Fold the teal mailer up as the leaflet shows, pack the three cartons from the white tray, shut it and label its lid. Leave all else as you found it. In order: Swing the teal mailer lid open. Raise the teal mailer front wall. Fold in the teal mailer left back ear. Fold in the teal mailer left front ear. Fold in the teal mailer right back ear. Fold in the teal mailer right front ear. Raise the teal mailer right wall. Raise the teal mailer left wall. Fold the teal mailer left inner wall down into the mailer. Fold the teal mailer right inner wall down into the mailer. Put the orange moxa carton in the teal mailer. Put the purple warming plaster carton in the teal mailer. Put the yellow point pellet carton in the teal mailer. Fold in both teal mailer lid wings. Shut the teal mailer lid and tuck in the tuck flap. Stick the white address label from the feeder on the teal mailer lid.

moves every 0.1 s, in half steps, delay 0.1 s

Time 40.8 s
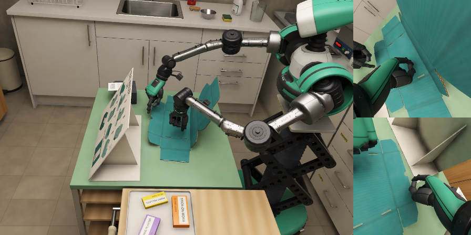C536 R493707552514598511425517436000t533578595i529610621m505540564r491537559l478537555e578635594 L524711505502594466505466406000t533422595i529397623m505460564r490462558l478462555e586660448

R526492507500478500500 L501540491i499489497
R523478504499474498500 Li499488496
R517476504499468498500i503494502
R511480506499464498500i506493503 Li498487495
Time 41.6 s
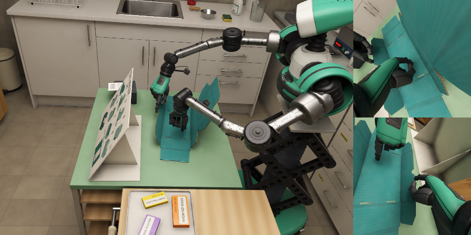C536 R500702554507599513452515413000t533578595i527614620m505540564r491537559l478537555e580634604 L524711505502594466505466406000t533422595i529395623m505460564r490462558l478462555e586660448

R525508507483466505500i504492503
R526516507478472504500i503492503e518518540 Li498483493
R527524509472478505500i502494502 Li497482492
R529532508468482506500 Li497482492
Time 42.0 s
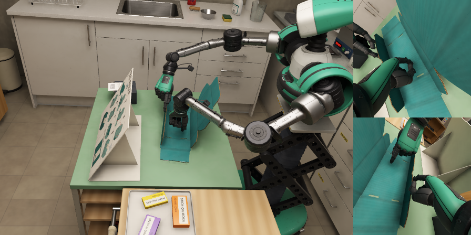C536 R505702555501600503472503404000t533578595i530608622m505540564r491537559l478537555e582637610 L524711504502594466504466406000t533422595i529394623m505460564r490462558l478462555e586660448

R531540507464486508500i502497501
R530544505465488505500 Li497482491
R519532503477492503500 Li497481491
Ri502498500 Li497480490
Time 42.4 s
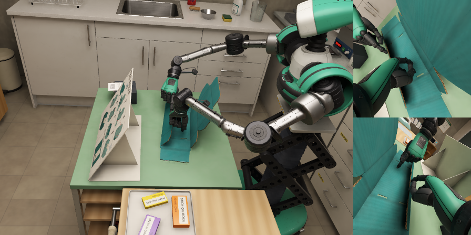C536 R511707555496598480482480404000t533578595i529606623m505540564r491537559l478537555e588647618 L524711504502594466504466406000t533422595i529393623m505460564r490462558l478462555e586660448

Ri502498500 Li497480491
Ri503499500 Li497480490
R499512503i503501500 Li497479490
hold
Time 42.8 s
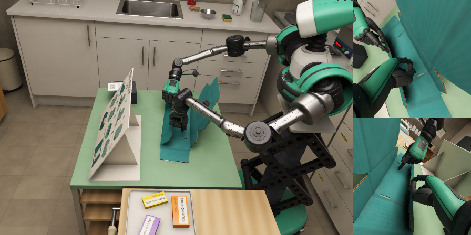C536 R512708554495597476483476405000t533578595i528606622m505540564r491537559l478537555e589648619 L524711504502594466504466406000t533422595i529392622m505460564r490462558l478462555e586660448

Ri504501499
Ri504501499
Li497478488
hold
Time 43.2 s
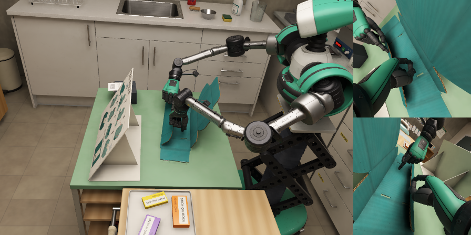C536 R512709555495597476483475405000t533578595i528608622m505540564r491537559l478537555e590649619 L524711504502594466504466406000t533422595i529392623m505460564r490462558l478462555e586660448

R498508501i504501500
Li497478487
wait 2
Ri503501499
Li498490493
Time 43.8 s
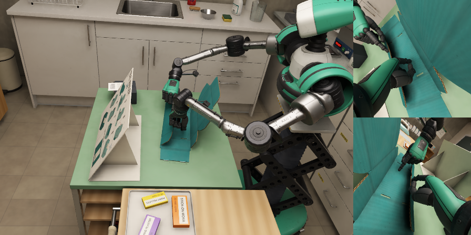C536 R512709555496597476483476405000t533578595i529610622m505540564r491537559l478537555e590648619 L524712504502594466504466406000t533422595i528382619m505460564r490462558l478462555e586660448

Li498491493
Ri502500500 Li498492493
Li499492493
Li499491492
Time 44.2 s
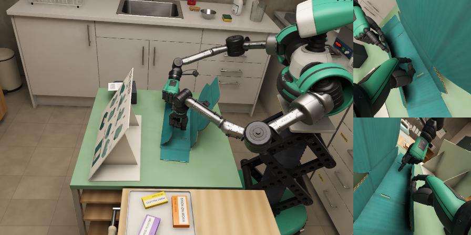C536 R512709555496597476483476405000t533578595i529610621m505540564r491537559l478537555e590648619 L524712504502594466504466406000t533422595i528381618m505460564r490462558l478462555e586660448

Ri502499500 Li499493495
hold
Li500494498
Li500495499
Li500496500
Li500497500
Li500497500
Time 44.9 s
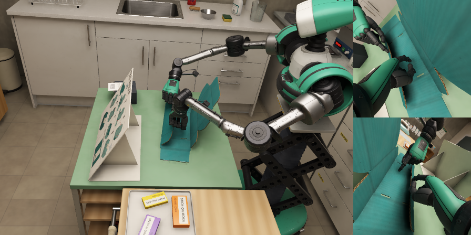C536 R512709555496597476483476404000t533578595i529610621m505540564r491537559l478537555e590648619 L524712504502594466505466406000t533422595i529383617m505460564r490462558l478462555e586660448

R496506501502500499500i502498501 Li500500501
R483490507516502496500 Li500498500
R467472513527502493500 Li500499500
R455460516534502493500i501498501 Li500499500
R452458519529502493500i500498501 Li500500501
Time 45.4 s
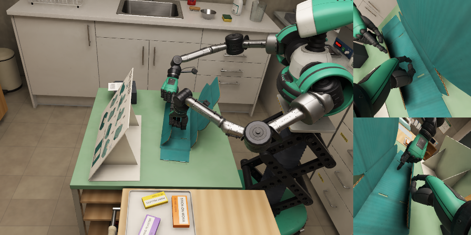C536 R510707556497598482482482403000t533578595i530611621m505540564r491537559l478537555e587644617 L524712505501594466505466406000t533422595i529384618m505460564r490462558l478462555e586660448

R447456530
R449458544502498499500i499498501 Li500501501
R475474562494496500500i499500500
R507490572492496501500e517492549
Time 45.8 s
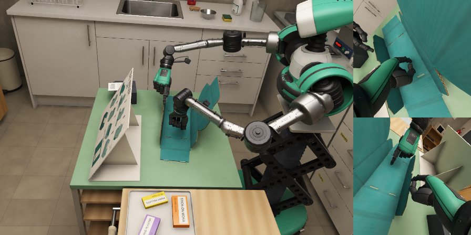C536 R501697561500600498480498402000t533578595i530609622m505540564r491537559l478537555e581638607 L524712505501594467505467406000t533422595i529384619m505460564r490462558l478462555e586660448

R533502582492496501500i499501499e533496584 Li500502501
R541504581492496501500 Li499503501
R542506578494496500500 Li499504502
R541508576494496500500
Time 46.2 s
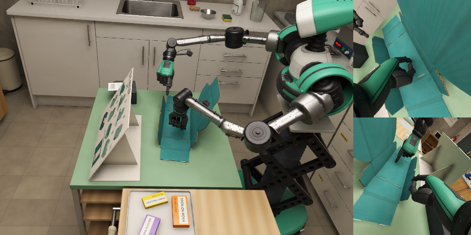C536 R505693578498600492484491402000t533578595i529609621m505540564r491537559l478537555e587637620 L524712505501594467505467406000t533422595i529385619m505460564r490462558l478462555e586660448

R541506576494496500500 Li500503502
R540506572493496499500 Li500505502
R523506547 Li500506503
R506506519 Li499507503
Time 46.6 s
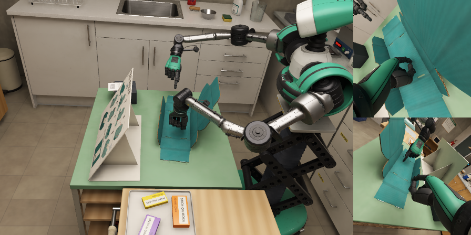C536 R513694591497599488486488402000t533578595i529609621m505540564r491537559l478537555e596638633 L524712505501594467505467406000t533422595i529386620m505460564r490462558l478462555e586660448

R496506500499500498500 Li499508503
hold
R500512500
R528538510494498500500e525506525 Li499509503
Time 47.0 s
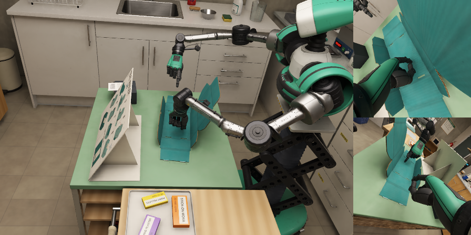C536 R516694595498599486487486402000t533578595i529609621m505540564r491537559l478537555e597638634 L524712505501594467505467406000t533422595i529387620m505460564r490462558l478462555e586660448

R559566518489498500500 Li499510504
R581576513489498500500
R591566500492498501500 Li499510504
R598552487 Li499510504
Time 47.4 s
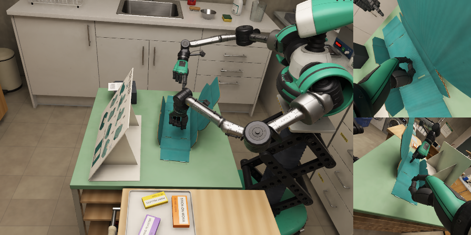C536 R524702597498598482488482402000t533578595i529609621m505540564r491537559l478537555e606641641 L524712506501594467505467406000t533422595i529388620m505460564r490462558l478462555e586661448

R595542473
R558532445e533496517
R515522425e491502495 Li500509503
R476502445503500497500
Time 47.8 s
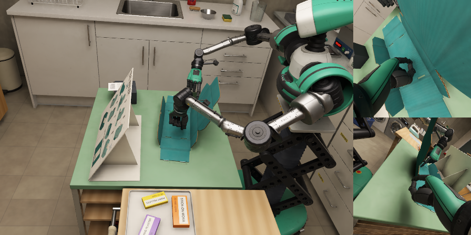C536 R544712592497598479488479403000t533578595i529609621m505540564r491537559l478537555e619642649 L524712506501594467506467406000t533422595i528388621m505460564r490462558l478462555e586660448

R457488483509500496500
R447472495520502496500 Li500510503
R450470488528504495500 Li499511503
R459468478535506495500 Li499512503
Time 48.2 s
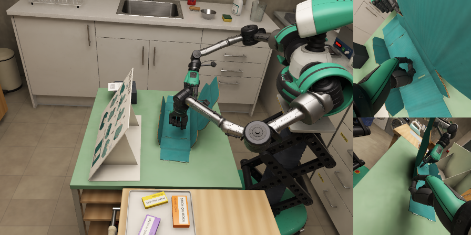C536 R538710585499599486488486402000t533578595i529609621m505540564r491537559l478537555e612641645 L524712506501594467505467406000t533422595i529388621m505460564r490462558l478462555e586660448

R467472470535508495500 Li499513504
R471474460535508495500i500502500
R476478451534508493500e448464461
R482480443532506494500 Li499513504
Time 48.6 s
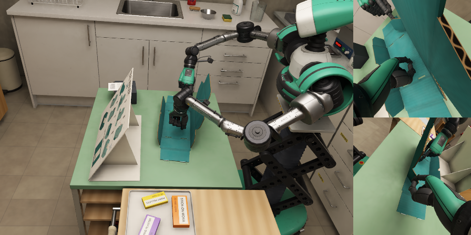C536 R533704582502600507483507402000t533578595i529608622m505540564r491537559l478537555e603635640 L524712506501594467506467406000t533422595i529389621m505460564r490462558l478462555e586660448

R486486439528504495500i500502499
R497496439519502494500i500503499
R508506443509500496500
R507508465i500503499 Li499514504
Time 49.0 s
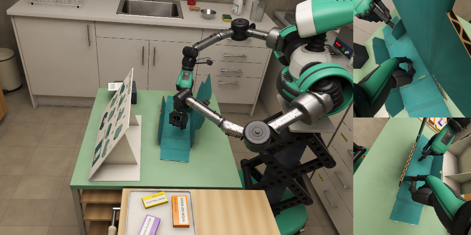C536 R530699570506596529480529407000t533578595i529609622m505540564r491537559l478537555e593630630 L524712506501594467505467406000t533422595i529389621m505460564r490462558l478462555e586660448

R501508491500500500500i500504498
R488506539494508502500 Li499514505
R479508577490514502500e536502542
R473516599486518503500i501499500e542506546
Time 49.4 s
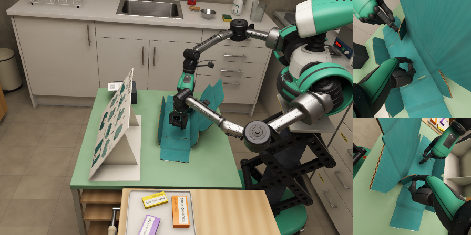C536 R531700568506596529479530407000t533578595i528613620m505540564r491537559l478537555e593631630 L524712506501594467506467406000t533422595i529389621m505460564r490462558l478462555e586661448

R468524597488518503500i500497501
R457522586494522500500i500497501
R442512570497524499500i500498501
R429510554502526499500
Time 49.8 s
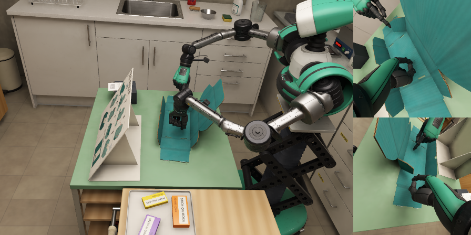C536 R527703585507598521468522408000t533578595i529611621m505540564r491537559l478537555e599633637 L524712506501594467506467406000t533422595i529389621m505460564r490462558l478462555e586660448

R420510536506526498500
R414514511507526497500
R415518482506524498500e442506420 Li499513504
R440514446504518499500
